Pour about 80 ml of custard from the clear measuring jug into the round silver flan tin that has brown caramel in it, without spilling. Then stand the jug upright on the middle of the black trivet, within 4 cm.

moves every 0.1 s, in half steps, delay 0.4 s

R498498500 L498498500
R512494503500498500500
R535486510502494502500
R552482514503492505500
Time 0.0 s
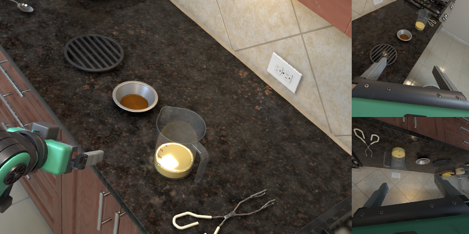C544 R479684411542560568411513543110e404718334 L422676557567561458452492413110e309693600

R558482515503492505495
R572480518501488504500
R593476523499484506494
R608478529505484505500
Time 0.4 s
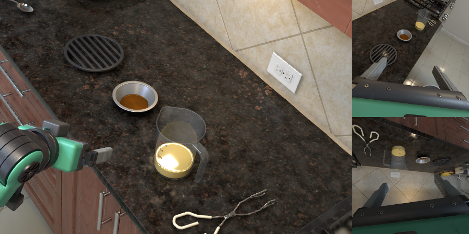C544 R485683413539560570409511541110e408715334 L422676557567561458452492412110e309693600

R612482529516488504493
R598490528533494501500
R577494523550502497492
R555500519564512498500 L494498499
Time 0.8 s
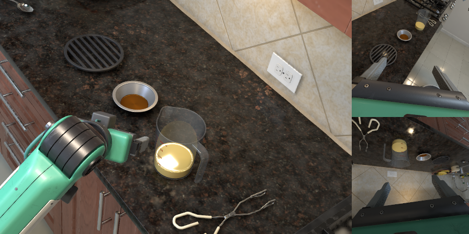C544 R503679417529561574405507531099e423702332 L422676557567561458452492412110e309693600

R538502515571518502491
R524502510575522505500
R515500505574524507490
R510502502574524510500
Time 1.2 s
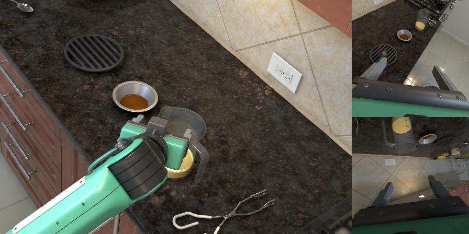C544 R523677422526538589404498529084e433696337 L422676557567561458452492413110e309693600

R509502498575522515492e451604618
R507506495574522519500e451592626
R506508493571522522492
R504510491570520524500
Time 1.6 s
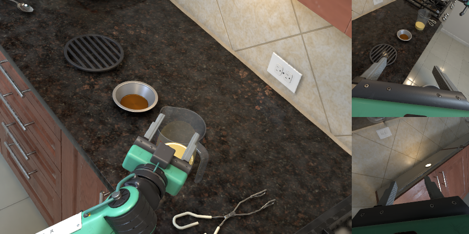C544 R529678425540489591410476537065e426723354 L422676557567561458452492412110e309693600

R503510488572516525493
R502514490572514526500
R502518490569512530495
R500520490571508532500
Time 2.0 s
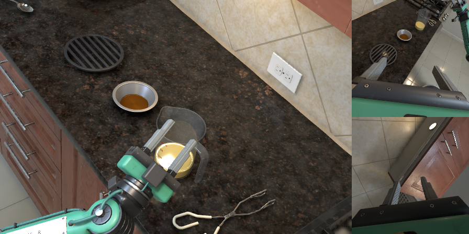C544 R531680424558452566422445528049e415743379 L422676557567561458452492413110e309693600

R498522489571506530497
R498526491571502530500
R499530494571498532500
R499530496566492535500
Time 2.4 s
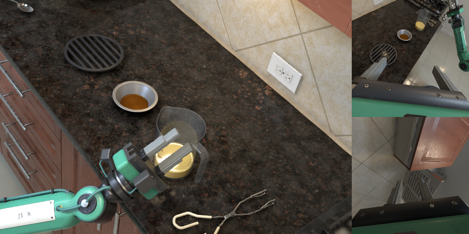C544 R532683422574440530438422499037e405751404 L422676558567561458452492413110e309693600

R497534497563484537500
R496540501553474539500
R497544512537462543500
R496546518524456547500
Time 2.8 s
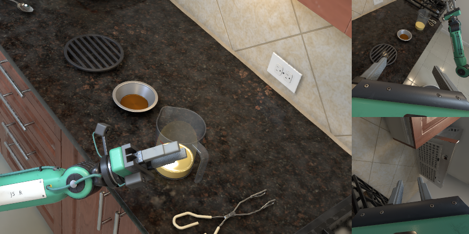C544 R532689421588452501457421455034e398752420 L422676558567561457452492413110e309693600

R496548520513456550500
R495546521508458553500
R495546521513464560500
R496542520522474565500
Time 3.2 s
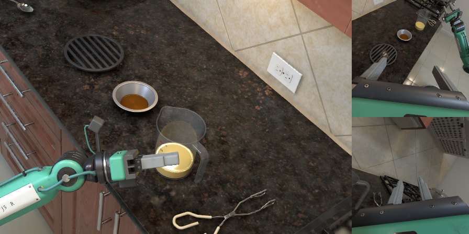C544 R531698423597479509493435424034e397752395 L422676558567561457452492413110e309693600

R498536516531484562500
R501528515536494557500
R503520513535498547500
R503514513529498535500
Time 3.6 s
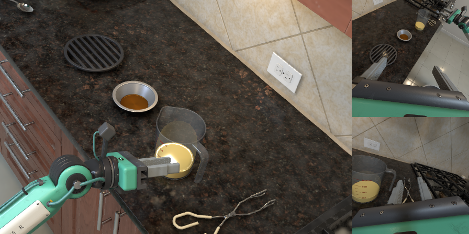C544 R531709427592517536539452422034e408735356 L422676557567561458452492413110e309693600

R502510511519496523500
R503506507511494515500
R502502502
hold
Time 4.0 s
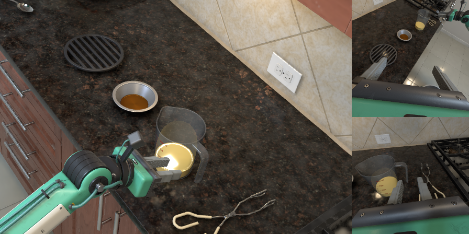C544 R532716430579539548555492417034e418724348 L422676557567561458452492413110e309693600

R496498501500500500500
hold
R500498502
R505502503
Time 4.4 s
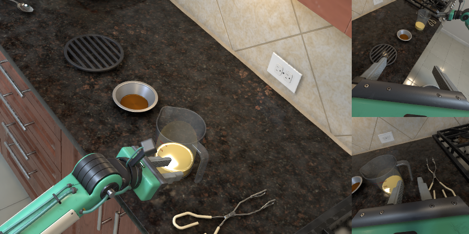C544 R533717431573542553557503418034e420722348 L422676557567561458452492413110e309693600

R512510509
R524520520
R535528528
R543534536
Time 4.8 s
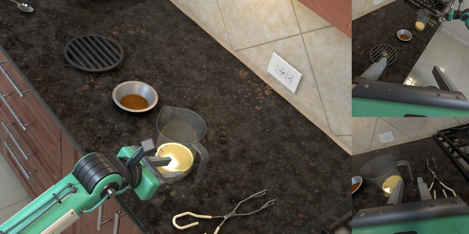C544 R533717431573542553557503418034e421722348 L422676557567561458452492413110e309693600

R548534540
R547530535
R544526532
R539522529
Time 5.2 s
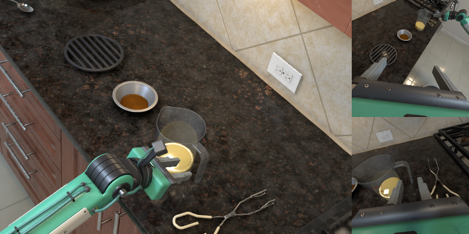C544 R539723436573542553557503418034e424723353 L422676557567561458452492412110e309693600

R533518526
R523512517
R514506511
R505500503
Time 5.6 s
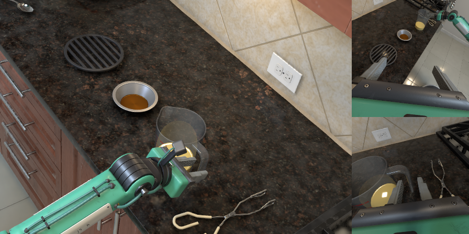C544 R549729444573543553558503418034e432725363 L422676557567561458452492413110e309693600

hold
R496498499502500500466
hold
hold
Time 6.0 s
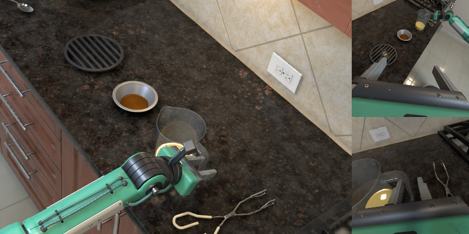C544 R555732448573542553558503418034e436725369 L422676557567561458452492413110e309693600

R498498500
hold
hold
hold
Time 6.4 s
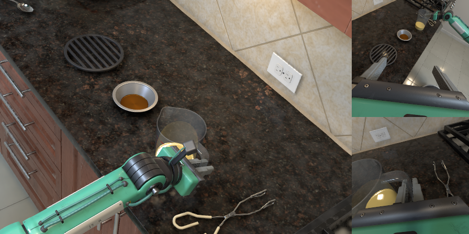C544 R555732448573542554558504418009e436725369 L422676557567561458452492413110e309693600

hold
hold
R496498499
hold
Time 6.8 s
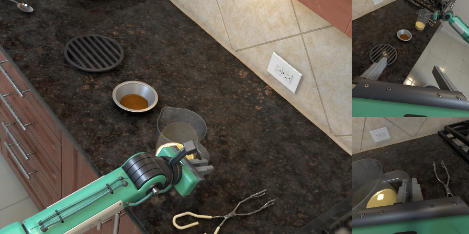C544 R555732448573542554558504418010e436725370 L422676557567561458452492413110e309693600

hold
R496490499500500500500
R496478501
R491462514
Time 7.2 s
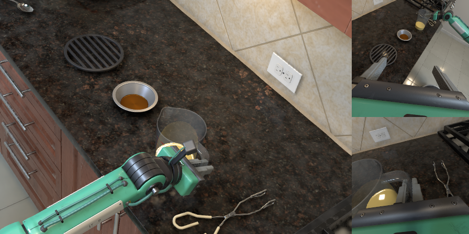C544 R555732448573542553558504418010e436725370 L422676557567561458452492413110e309693600

R485452529498500498500
R480448543492500492500
R479448549485500486500
R479454547479500485500
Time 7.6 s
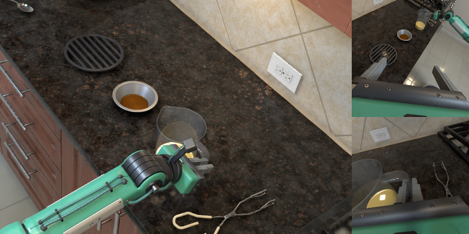C544 R555730449573543553558503418010e436725369 L422676557567561458452492413110e309693600

R482456543475500482500e514504540
R483460539475500482500
R481464539476500480500
R479468538476498480500
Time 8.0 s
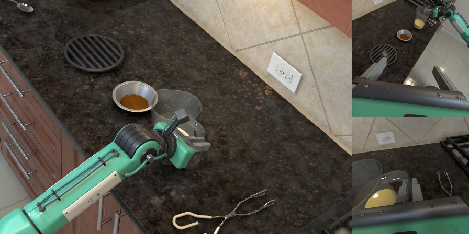C544 R551720458577542549557490418010e438725374 L422676557567561458452492413110e309693600

R479472540475498482500
R478474542475500482500
R476478544473500482500
R474484543473500482500
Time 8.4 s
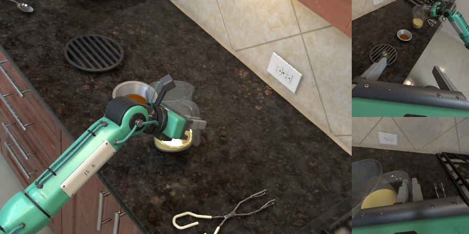C544 R548713466583539540553465423010e441726381 L422676557567561458452492413110e309693600

R474486543476500480500
R473490545476498480500
R474492543477498483500
R478494536479500485500
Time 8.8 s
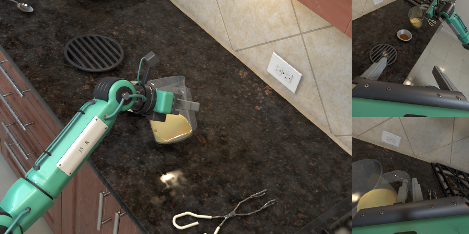C544 R544709475588536533548445432010e443726387 L422676557567561458452492413110e309693600

R481498529482500488500
R486496515490500492500
R490496508495498497500
R493496503496498499500
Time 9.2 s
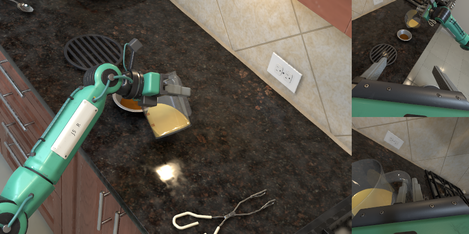C544 R539707485593527526537425446010e444726394 L422676557567561458452492413110e309693600

R498496500498500498500
R498498498
hold
hold
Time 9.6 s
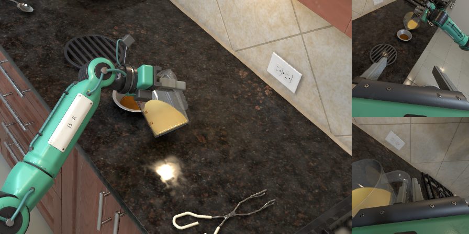C544 R537707489594525524534418453010e444727397 L422676557567561458452492413110e309693600

hold
hold
hold
hold
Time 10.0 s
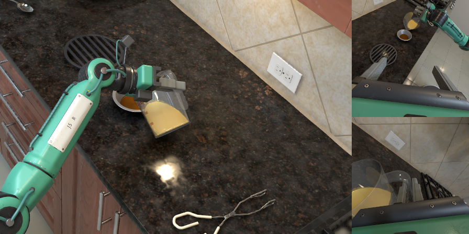C544 R537707489594524524533418453010e444727397 L422676557567561458452492413110e309693600

hold
hold
hold
hold
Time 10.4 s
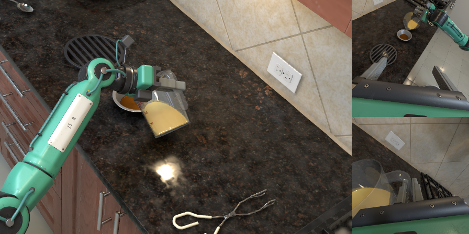C544 R537707489594524524533418453010e444727397 L422676557567561458452492413110e309693600

R496496501498500498500
R493496505495500497500
R490496508491500494500
R490496510490500492500
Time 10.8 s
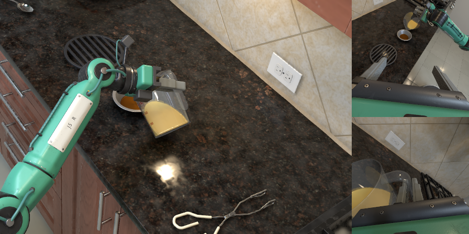C544 R537707489594524524533418453010e444727397 L422676557567561458452492413110e309693600

R489496512490500492500
R489494512490500492500
R490492508489500493500
R490490508491500494500
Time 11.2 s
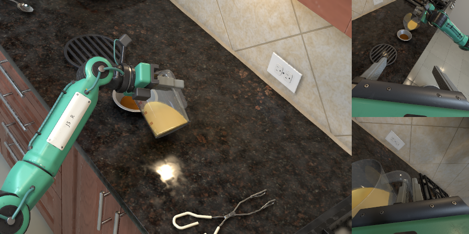C544 R536707490595522523530415457010e444727398 L422676557567561458452492413110e309693600

R492486508493500494500
R492486506493500494500
R492488506493500494500
R493490505495500495500
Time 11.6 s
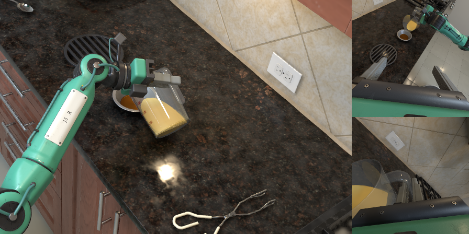C544 R534706493596518521525410465010e444727400 L422676557567561458452492413110e309693600

R493490505495500497500
R493490505497500497500
R495492503498500498500
R496494501498500498500
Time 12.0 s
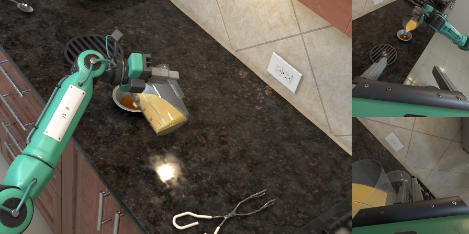C544 R533704495597515520521407470010e445726401 L422676557567561458452492413110e309693600

hold
hold
R498496498
hold
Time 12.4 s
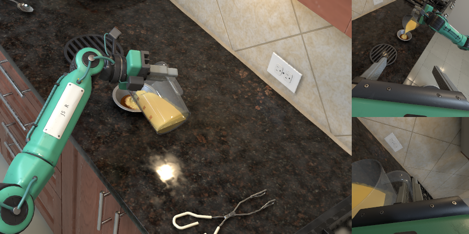C544 R532703496597514519519406472010e445726402 L422676557567561458452492413110e309693600

hold
hold
hold
hold
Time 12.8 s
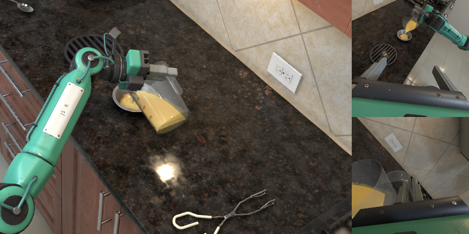C544 R532703496597514519519406472009e445726402 L422676557567561458452492413110e309693600

R498496498
hold
hold
hold
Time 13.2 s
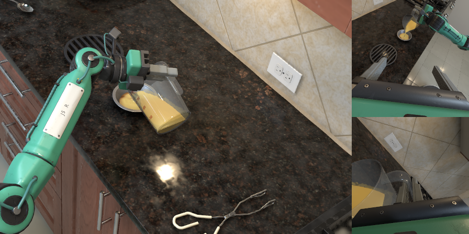C544 R532703496597514519519406472009e445726402 L422676557567561458452492413110e309693600

hold
hold
hold
hold
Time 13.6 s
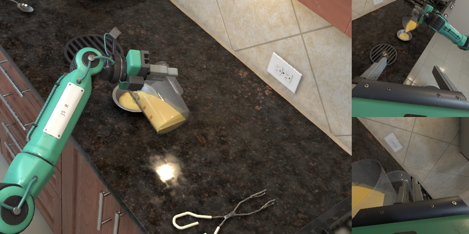C544 R532703496597514519519406472009e445726402 L422676557567561458452492413110e309693600

hold
hold
hold
hold
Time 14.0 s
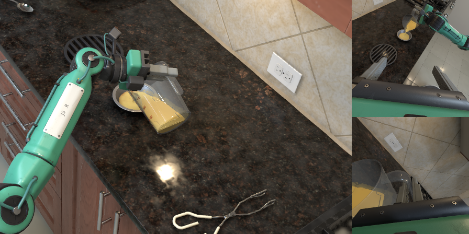C544 R532703496597514519519406472009e445726402 L422676557567561458452492413110e309693600

hold
hold
hold
hold
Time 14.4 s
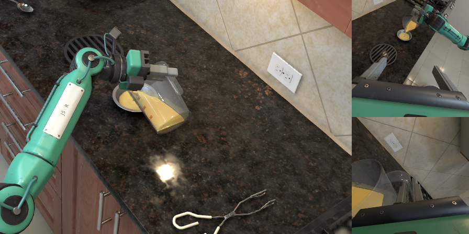C544 R532703496597514519519406472009e445726402 L422676557567561458452492413110e309693600

hold
hold
hold
hold
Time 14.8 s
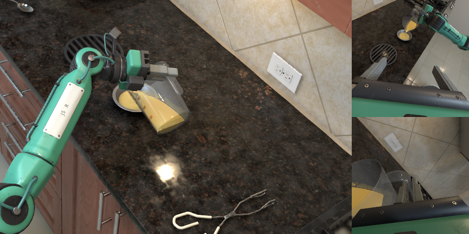C544 R532703496597514519519406472009e445726402 L422676557567561458452492413110e309693600

R499498496
R502502492503500503500
R505508487509500506500
R508512481514500509500
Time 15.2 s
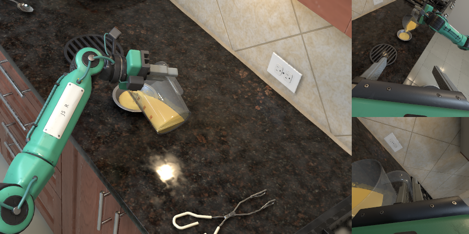C544 R532703496597514519519406472009e445726402 L422676557567561458452492413110e309693600

R511514478518500512500
R512508476520500513500
R511498478518500512500
R511496480516500512500
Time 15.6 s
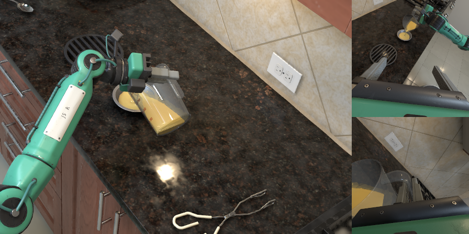C544 R533705494597516520522408468009e445726401 L422676558567561458452492413110e309693600

R508498483514500509500
R504498491509500506500
hold
hold
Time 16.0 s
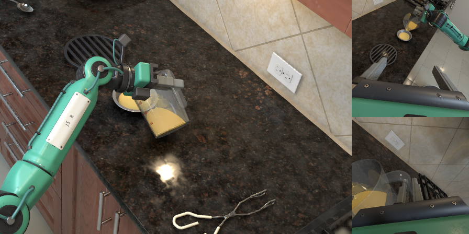C544 R536707490595522523531416456009e444727398 L422676557567561458452492413110e309693600

R496496499
hold
R497496497502500500500
hold
